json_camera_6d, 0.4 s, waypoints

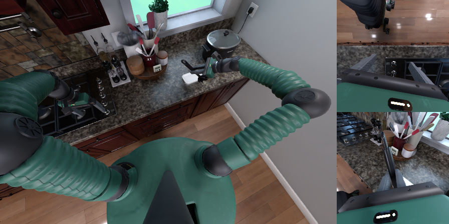R 163 -274 740, -69 -14 71, 29 -95 9, 18. L -421 -1 619, 0 41 91, -98 17 -8, 110. Base. Head -11 66. Camera 1715, 0 -40 -92
{"right": {"position": [0.163, -0.274, 0.740], "rotation": [-0.667, -0.269, -0.695, 0.289, -0.953, 0.092], "gripper": 0.018}, "left": {"position": [-0.421, -0.001, 0.619], "rotation": [0.188, 0.898, -0.398, -0.982, 0.171, -0.077], "gripper": 0.110}, "base": [0.000, 0.000, 0.000], "head": [-0.189, 1.153]}

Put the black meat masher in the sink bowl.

{"right": {"position": [0.153, -0.241, 0.730], "rotation": [-0.847, -0.144, -0.512, 0.122, -0.990, 0.076], "gripper": 0.000}, "left": {"position": [-0.422, -0.001, 0.619], "rotation": [0.188, 0.898, -0.397, -0.982, 0.172, -0.076], "gripper": 0.110}, "base": [0.000, 0.000, 0.000], "head": [-0.189, 1.153]}
